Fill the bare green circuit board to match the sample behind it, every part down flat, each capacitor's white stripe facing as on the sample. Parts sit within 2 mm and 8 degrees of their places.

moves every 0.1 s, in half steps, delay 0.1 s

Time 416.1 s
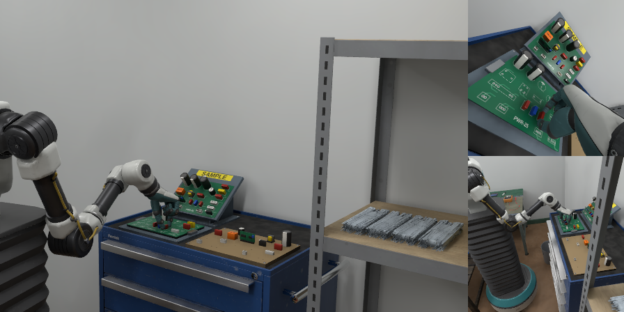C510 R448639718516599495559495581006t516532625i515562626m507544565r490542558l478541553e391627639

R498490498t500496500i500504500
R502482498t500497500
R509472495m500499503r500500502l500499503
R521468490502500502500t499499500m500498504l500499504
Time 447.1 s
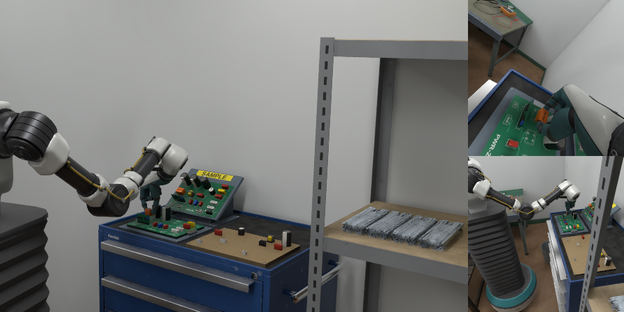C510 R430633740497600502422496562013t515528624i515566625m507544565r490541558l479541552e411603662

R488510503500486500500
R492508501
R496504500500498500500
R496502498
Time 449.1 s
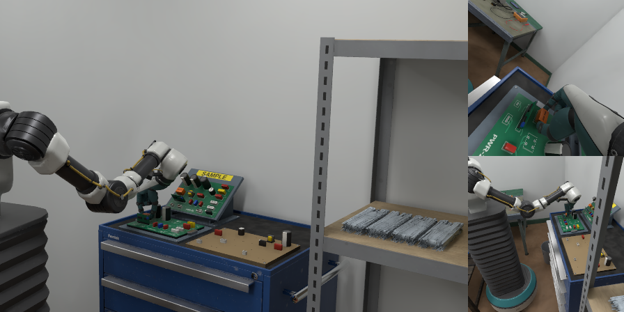C510 R429638741498600503418497557013t515528624i515566625m507544565r490541558l479541552e410603663

R498500498502498500500
R498502498
hold
hold
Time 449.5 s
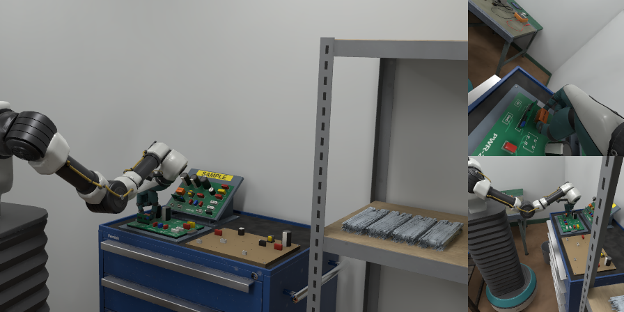C510 R429638741498600503417496556013t515528624i515566625m507544565r490541558l479541552e410603663

hold
Rt501504499i500496499
Rt500501500i500499500
Rt500498500i500502500
R498494498t500496500i501504500
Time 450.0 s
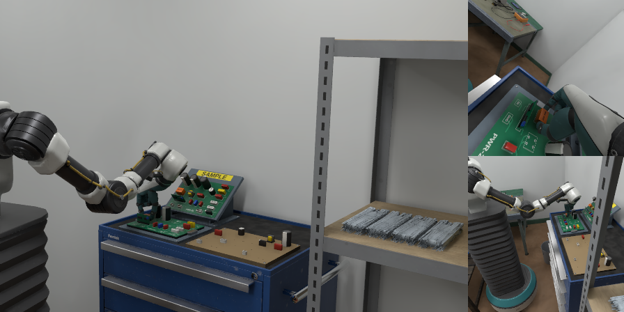C510 R429638741498600503417496556015t516526624i515567625m507544565r490541558l479541552e410603663

R498488498i500503500
R498480498m500500502r500500501l500500501
R500468496m500499505r500500502l500498503
R505460491t500499500i500501500m500500506r500497503
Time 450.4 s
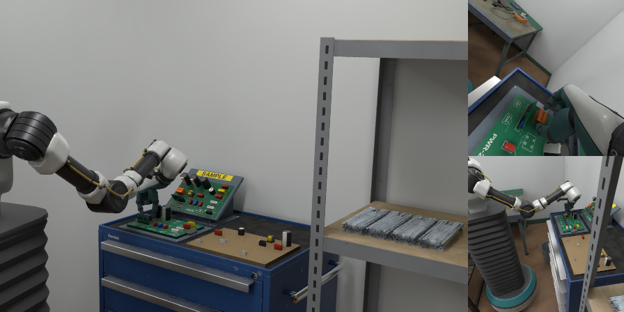C510 R429635741498600503417496556019t516523624i515570625m507544567r490541559l479540554e411602663

R524464477504500498500m500500506r500499505l500499504
R546474461506500495500l500500503
R566482442507502495500r500501503l500501503
R573486435509502495500m499500502r500500502l501500502
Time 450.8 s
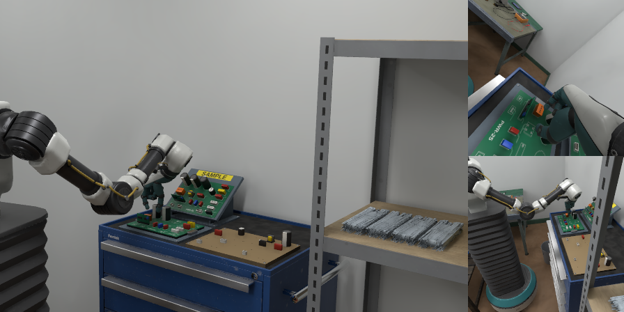C510 R438629734500600507418496557020t515523624i515571625m507544573r490540564l478539558e418604657

R579492433509500493500r500500502
R579494433509500493500
R579496433509500493500l500500501
R579496431511500493500
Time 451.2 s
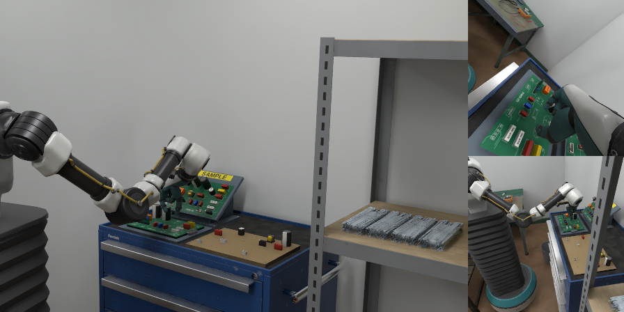C510 R458629719506599515418496556020t515523624i515571625m506543574r490540566l479539560e431604641

R583496430511500493500
R583498430509500493500
R581500430509502493500
R579504431511502493500
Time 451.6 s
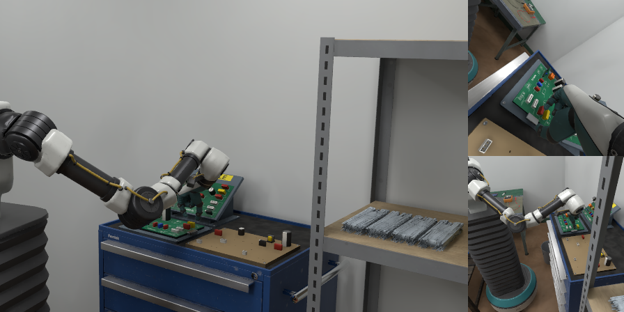C510 R474629706510597521418496557020t515523624i515571625m506543574r490540566l479539560e442599625

R579506433511500493500
R573510437509500493500
R562512447507500493500
R551518454506500495500
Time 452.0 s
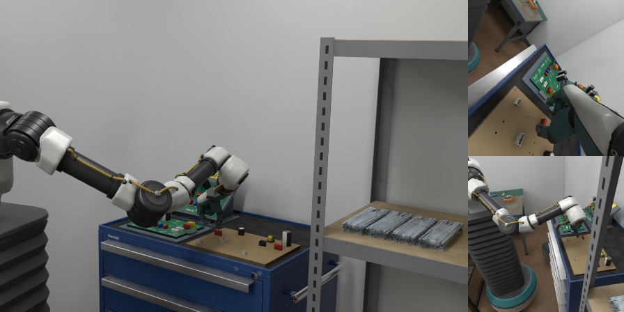C510 R490632694515595528418496557020t515523624i515571625m506543574r490540566l479539560e448593614

R535520470504500498500
R520522480502500498500
R507516491502500498500
R500510496
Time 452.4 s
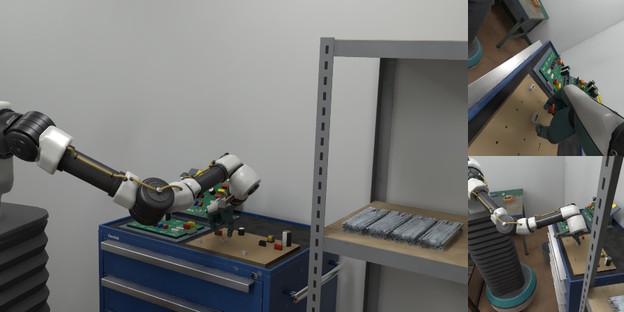C510 R496636689516594530417496556020t515523624i515571625m506543574r490540566l479539560e449592612

hold
hold
hold
R496512500t500505500i500495500
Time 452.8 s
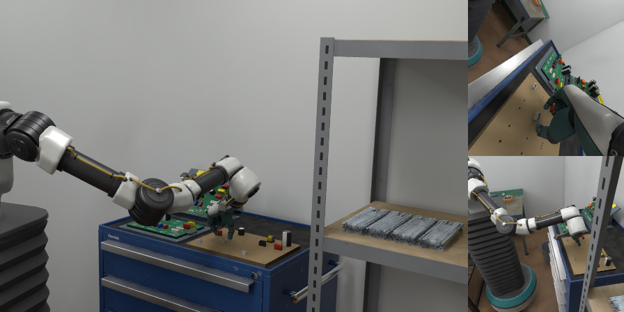C510 R496637689517594530418496556020t515523624i515571625m506543574r490540566l479539560e449592612

R496524500
R496518500i500495500
Rt500504500i500495500
Rt500504500i500495500
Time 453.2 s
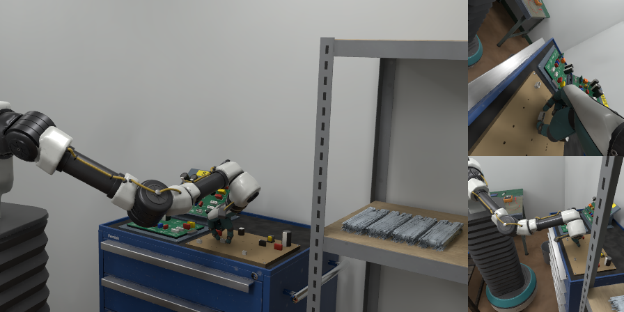C510 R496641689517594530418496556011t515528624i516565626m506543574r490540566l479539560e448594614

Rt500504500i500495500
Rt500504500i500494500
Rt501501500i500498500
Rt501505498i501495498m500500499r500500499l500500499
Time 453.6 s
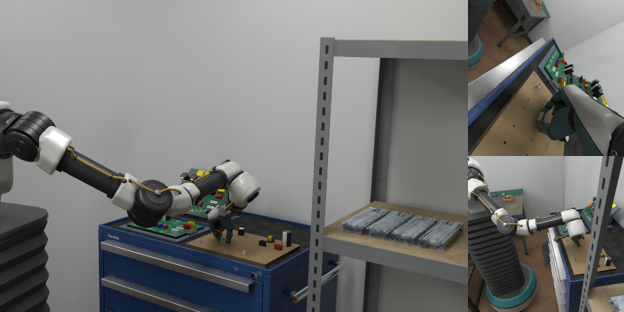C510 R496641689517594530418496556008t514529625i516562626m506544574r490540566l479539560e448594614

Rt501507498i501494497m500500497r500500497l501500497
Ri501494498
R496496498t501508499i500494499m500500497r500500497l501500497
R496490498m500500497r500500497
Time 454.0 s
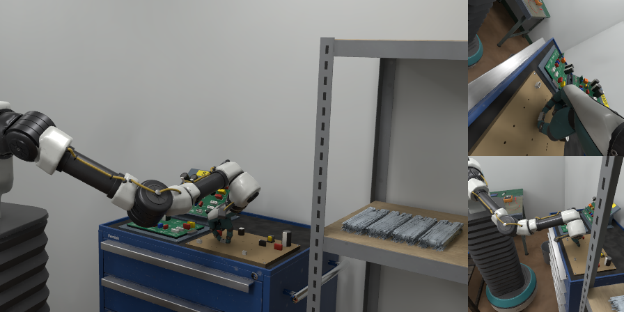C510 R495641689517594530418496556007t514530624i516561625m506544571r490540563l479539557e448594614

R496480500t501505499i500495499m500500497l500500498
R486470504m500500497r499501498l500501499
R475466509
R455470515
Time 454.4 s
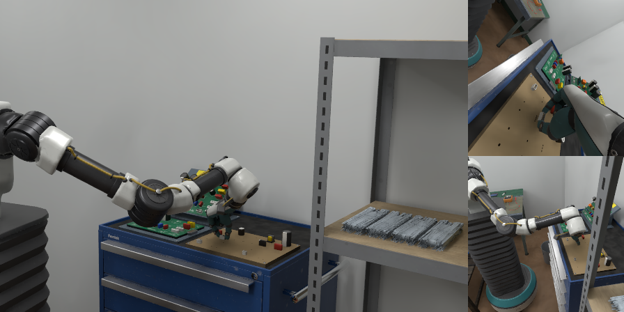C510 R493636690517594530418496556008t514530624i515561626m506544568r490541560l479540555e448593611

R436476523
R419484531
R408488537
R404492539
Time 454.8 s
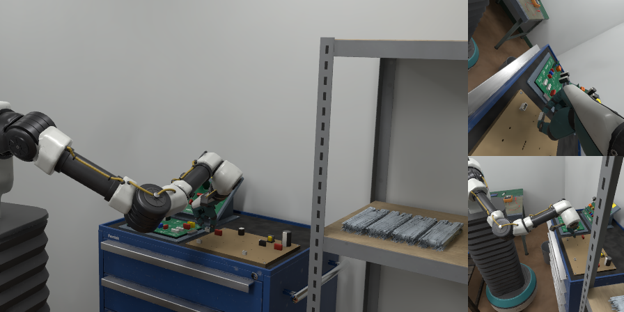C510 R478633696517594530418497557008t514530624i515561626m506544568r490541560l479540555e446596606

R402494541
R404498541
R406500539
R417504532
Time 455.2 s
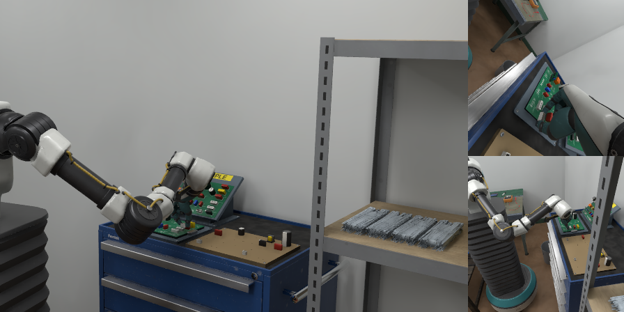C510 R456633706517594530418497556008t514530624i515561626m506544568r490541560l479540555e439606609

R429506528
R446508522
R460510517
R475512509
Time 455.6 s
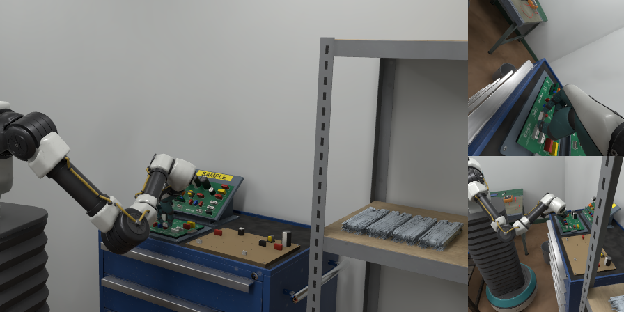C510 R446636710517594530418496557008t514530624i515561626m506544568r490541560l479540555e431614614

R486510504
R494506501
hold
hold
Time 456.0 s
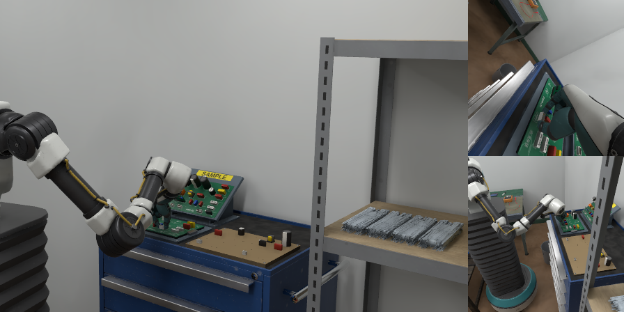C510 R445637710517594530418496556008t514530624i515561626m506544568r490541560l479540555e429615615

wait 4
R498498500500502500500
R496500498498502500500
R496502498
hold
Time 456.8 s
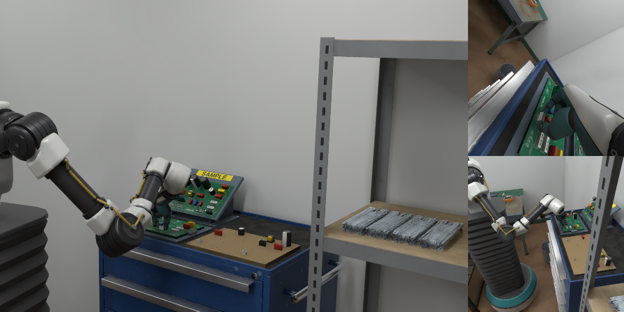C510 R445638710517594529418497557008t514530624i515561626m506544568r490541560l479540555e429616615

R498502500
R498502500
hold
hold
